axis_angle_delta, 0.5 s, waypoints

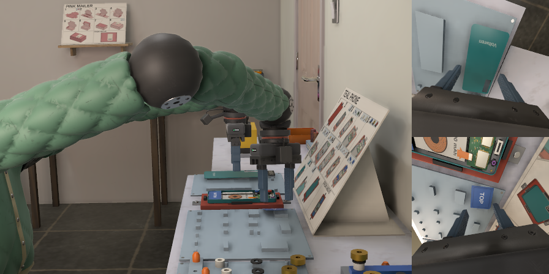R 701 274 870, 4 -20 -98, 77 63 -9, 56. L 548 597 867, 0 0 -100, -23 97 0, 84. Camera 856 -1072 1269, -23 96 -19, 97 23 -3

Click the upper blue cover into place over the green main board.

right position: 0.3 -0.6 0.3; rotation: -0.12 -0.24 -0.96 18.3
left position: 0.0 0.0 0.0
